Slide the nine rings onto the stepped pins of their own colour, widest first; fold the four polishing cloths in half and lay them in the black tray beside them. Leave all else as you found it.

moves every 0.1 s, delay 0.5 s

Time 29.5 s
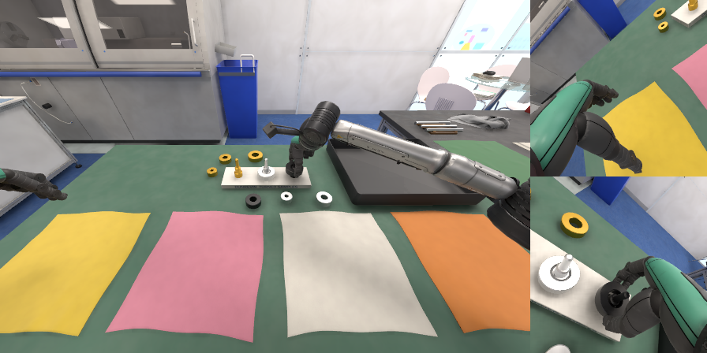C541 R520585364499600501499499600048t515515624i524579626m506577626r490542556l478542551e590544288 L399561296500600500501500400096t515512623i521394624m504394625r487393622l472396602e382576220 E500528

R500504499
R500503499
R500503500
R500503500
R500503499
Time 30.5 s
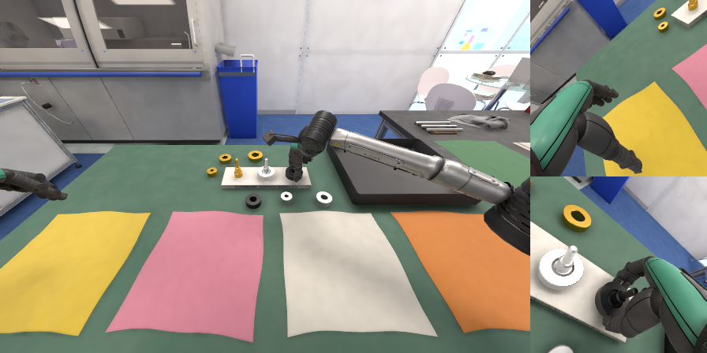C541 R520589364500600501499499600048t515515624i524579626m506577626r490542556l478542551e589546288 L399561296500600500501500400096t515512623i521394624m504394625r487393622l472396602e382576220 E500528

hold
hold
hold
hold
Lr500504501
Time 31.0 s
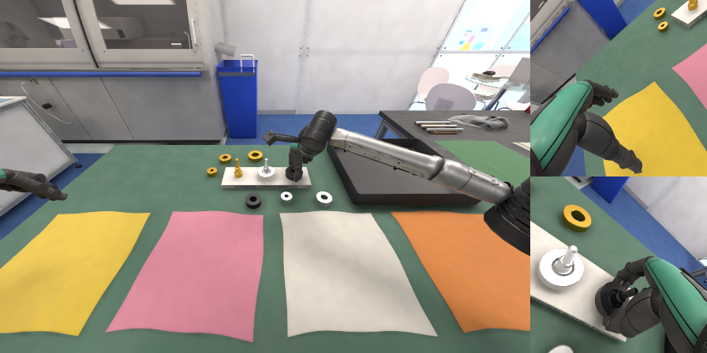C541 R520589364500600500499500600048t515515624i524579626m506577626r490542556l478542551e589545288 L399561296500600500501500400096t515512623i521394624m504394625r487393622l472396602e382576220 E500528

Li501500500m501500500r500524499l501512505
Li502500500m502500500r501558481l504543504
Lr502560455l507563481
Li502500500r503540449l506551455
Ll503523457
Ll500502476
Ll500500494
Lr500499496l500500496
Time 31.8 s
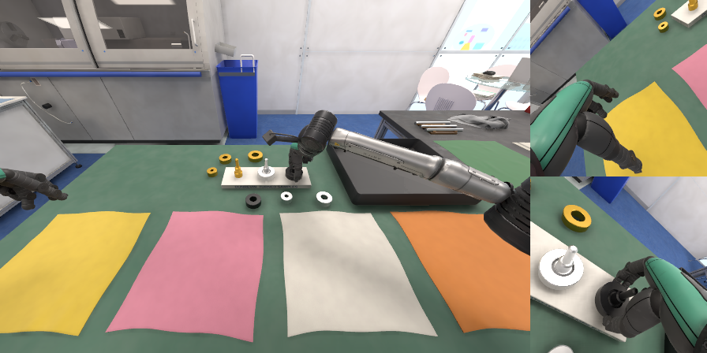C541 R520589364500600500499500600048t515515624i524579626m506577626r490542556l478542551e589545288 L399561296500600500501500400096t515512623i523395624m506394625r488448604l476438606e382576220 E500528

Le504505506
Lr500500498e507510512
R500500499t502519497i499490499m499491498r500501500 Lt500498500i500504501m500502500r500500499e508511514
Rt501508499i500496499m500496499 L503500503t500493501i500510501m500507500
Rt500499500i500501500m501500500r500499500 L507499507t500489501i500513501m500512500
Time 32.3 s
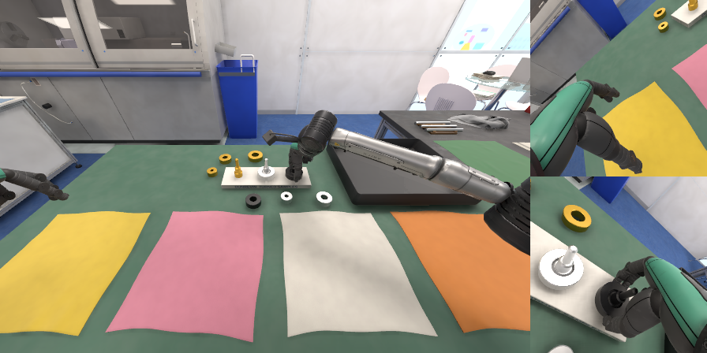C541 R520589364500600500499500600048t515515624i524579626m506577626r490542556l478542551e589545288 L399561296500600500501500400096t515512623i524395624m506394625r490460567l478461561e382576220 E500528

R500500500t500499500i500501500m501501500r500499500 L512499513t500492501i500505500m500512500
Rt500498500i500502500m500502500 L517498518t500495500i500504500m500505500
Rt500498500i500502500m500502500 L523498524t500496500m500504500
Rt500496500i500504500m500505500 L526498528t500493501i500504500m500503500
R500496500t500493500i499507500m500508500r500499502l500499504 L528497530t500498500i500500499m500501500
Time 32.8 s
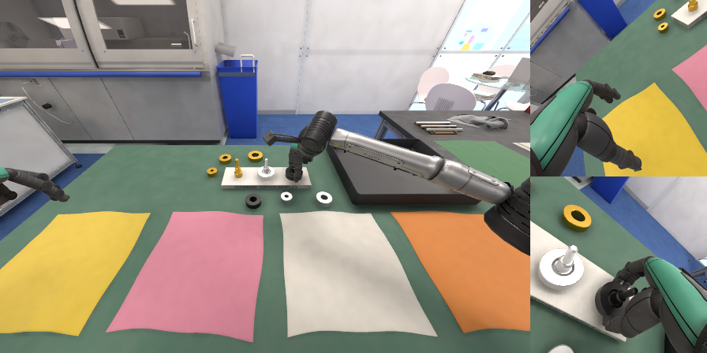C541 R520589364500600500499500600050t515514624i524580626m506578626r490542556l478542551e589546288 L400561297500600500501500400089t515506624i524404626m506400625r490460566l478461560e384579225 E500528

R500492500i499505500r500499506l500499503 L529497530t500493500i500502500m500503500e487467521
R500486500r500499505l501498506 L528497529t500501500i500499500m501500500
R501482500t500499500l501499504 L526498528t500501500
R501476500r500500502l500499504 L526498528m500499500
R500471500r500500502l500500502 L527497529
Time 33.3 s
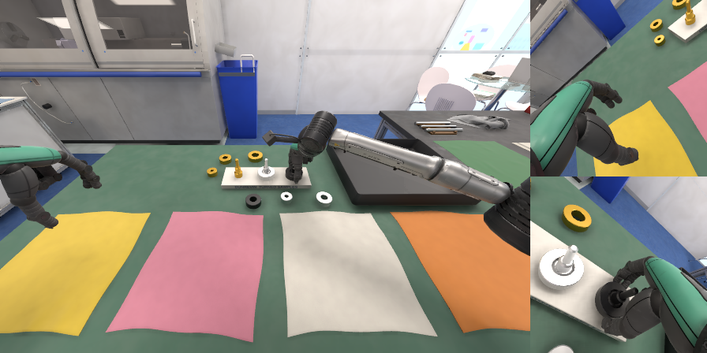C541 R520589364500600500499500600060t515510624i524585626m507583626r490541557l478541552e589545288 L412560310500600499501499400073t515497625i524409625m506409625r490460566l478461560e376566233 E500528

R501469498r500500502l500500502 L529497531
R504470495499500500500r500500502 L529498531
R510477488r500500502 L529498530
R515488480r500500502 L530497529
R518496476 L529497529
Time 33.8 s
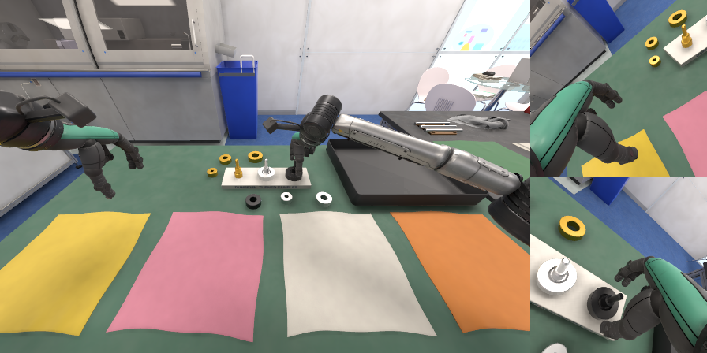C541 R520578364500600501499499600067t515506624i523587626m506588626r490540563l478539558e589541289 L426560326500600499501499400074t515497625i524408625m506409625r490460566l478461560e375554249 E500528

R520499475 L529497529
R520500475 L528498529
R519501475 L528498529
R518505475 L528498529
R517512477 L528498530
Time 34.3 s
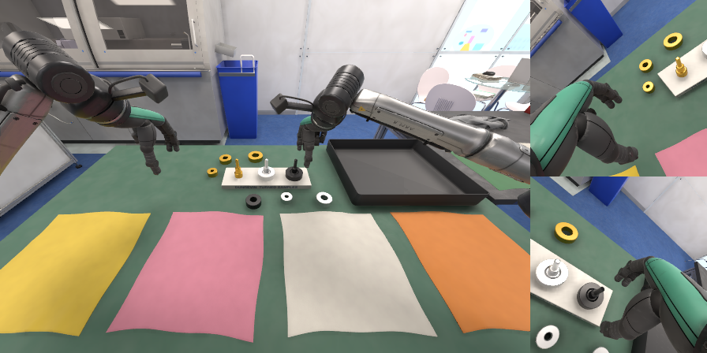C541 R526569356500600500499500600067t515506624i523587626m506588626r490540566l478539560e596538285 L441559342500600499501499400074t515497625i524408625m506409625r490460566l478461560e390558270 E500528

R514519482 L528498530
R509525488 L528498530
R505530493 L528499530
R502532497 L528499530
R501528499 L527501529
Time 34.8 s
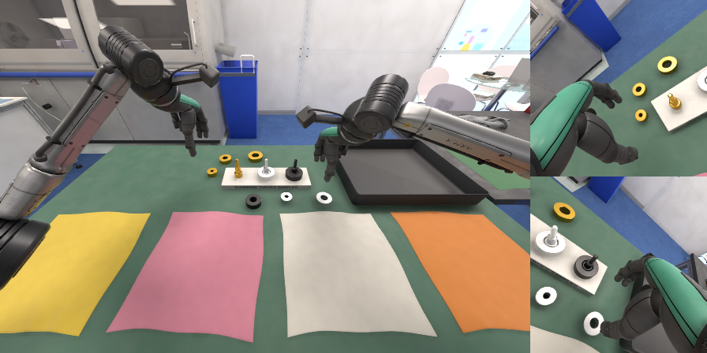C541 R536571343500600500499500600067t515506624i523587626m506588626r490540566l478539560e608539274 L456558359500600499501499400074t515497625i524408625m506409625r490460566l478461560e405555285 E500528

R500524500 L527503529
R500517500 L527509528
R499511499 L526514527
R500506499 L523521525
L519527522
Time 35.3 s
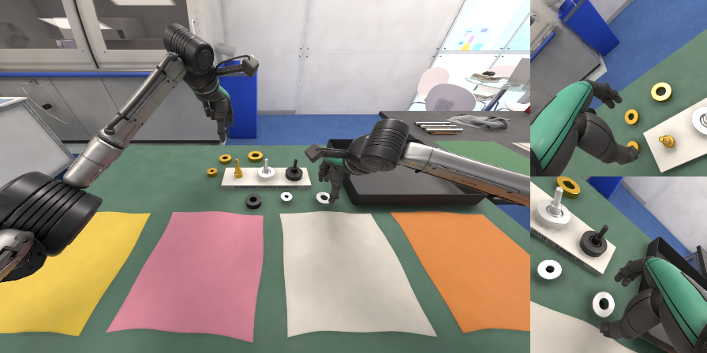C541 R539587340500600499499501600067t515506624i523587626m506588626r490540566l478539560e611543269 L470558375500600499501499400074t515497625i524408625m506409625r490460566l478461560e422549294 E500528

R500500500 L515533517
L511537512
L507536508
L504531504
L502523502
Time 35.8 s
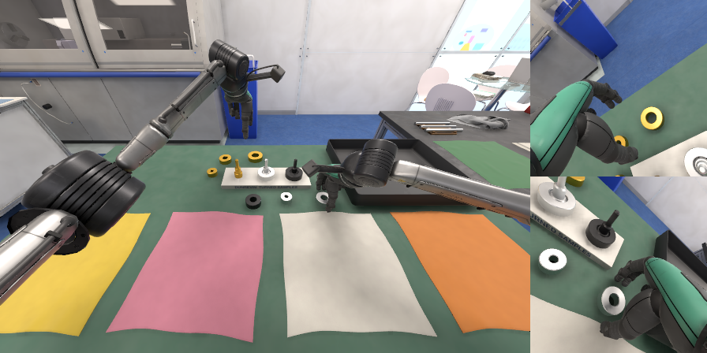C541 R539592340500600499500501600067t515506624i523587626m506588626r490540566l478539560e611545269 L483566389500600499501499400074t515497625i524408625m506409625r490460566l478461560e438545297 E500528

L500515501
L500508500
hold
hold
hold
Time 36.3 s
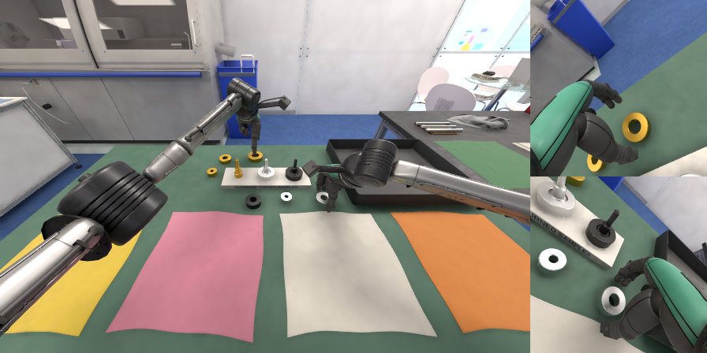C541 R539592340500600500500500600067t515506624i523587626m506588626r490540566l478539560e611545269 L487583393500600500501500400074t515497625i524408625m506409625r490460566l478461560e443550296 E500528

hold
L499502500
L499504500e497499501
L499506501
L499507501
L500510500
L500512500
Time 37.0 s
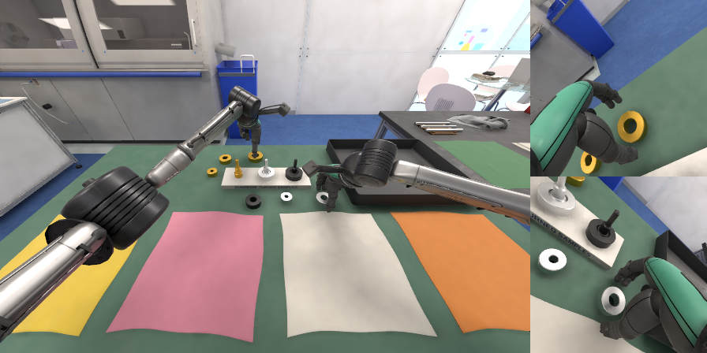C541 R539592340500600500499500600067t515506624i523587626m506588626r490540566l478539560e611545269 L487586393500600500501500400074t515497625i524408625m506409625r490460566l478461560e443551296 E500528

L500511500
L500509500
L500506500
L500504500
hold
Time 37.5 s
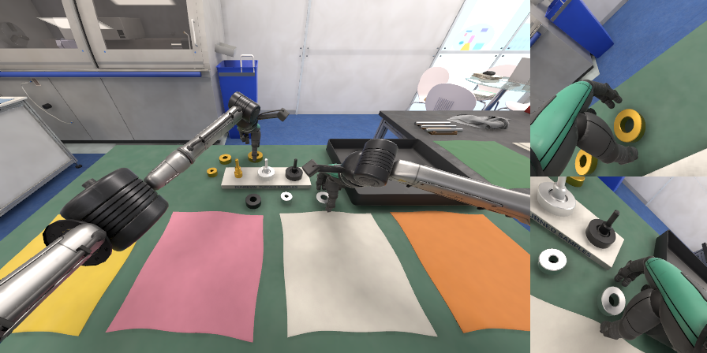C541 R539592340500600500499500600067t515506624i523587626m506588626r490540566l478539560e611545269 L487590393500600500501500400074t515497625i524408625m506409625r490460566l478461560e443552296 E500528

hold
hold
hold
hold
hold
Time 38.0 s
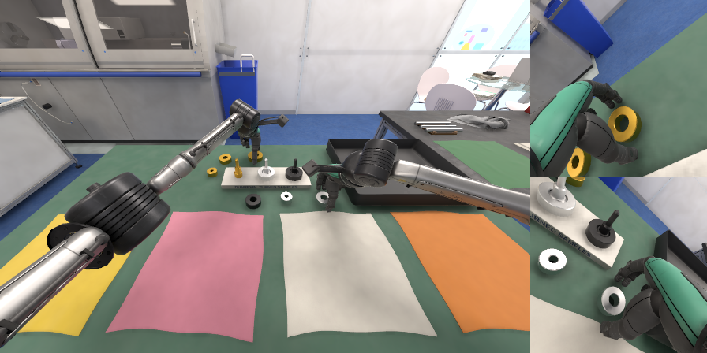C541 R539592340500600500500500600067t515506624i523587626m506588626r490540566l478539560e611545269 L487594393500600500501500400074t515497625i524408625m506409625r490460566l478461560e443553296 E500528

L499499499
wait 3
L501500500t500498500i500503500m500503500
L502501501t500493500i500508500m500508500
L501501501500501501500t500489500i500512500m500512500
L500500500t500489500i500512500m500512500
L500499499500500500500t500490500i500512500m500512500
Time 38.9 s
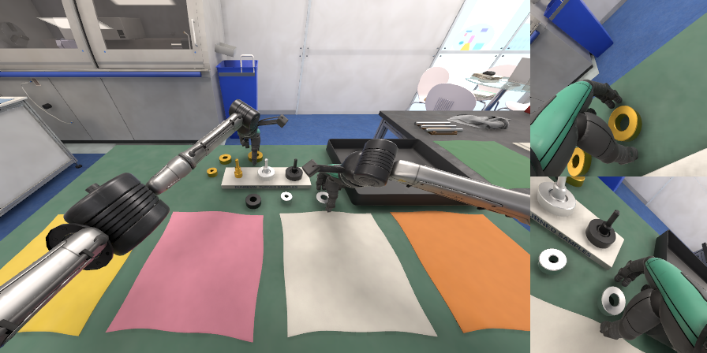C541 R539592340500600500499500600067t515506624i523587626m506588626r490540566l478539560e611545269 L486593393500600500501500400074t515497625i524408625m506409625r490460566l478461560e443554296 E500528

Lt500490500i500501500m501500500
Lt500495499i499502499m500502499l501500499
Lt501486498i499505499m500506498r500500497l501500497
Lt502481496i499511498m500511497
Lr500500497
